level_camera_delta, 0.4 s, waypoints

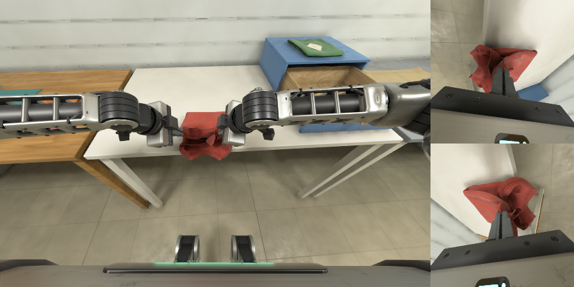R 24 346 326, -29 81 50, -12 49 -86, 2. L -119 346 322, 29 81 50, -11 -49 86, 3. Base. Head 0 52. Camera 1218, 0 78 62, 100 0 0

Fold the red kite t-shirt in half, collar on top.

R505528488508499499501 L505528487509502501501 B501500500
